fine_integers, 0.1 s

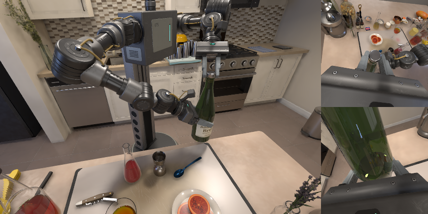R 546 -307 149, 68 56 -47, 64 -77 0, 81. L 538 -309 344, 31 -70 -64, -91 -41 0, 31. Camera 677 -819 535, -49 68 -55, 83 56 -3
54595,-30740,14911,-22851,-8284,-13698,8054,53835,-30879,34357,20921,-13581,9737,3127

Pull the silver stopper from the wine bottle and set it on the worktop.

54433,-30731,15208,-22802,-8286,-13766,7058,53739,-30773,35927,20940,-13586,9716,2138
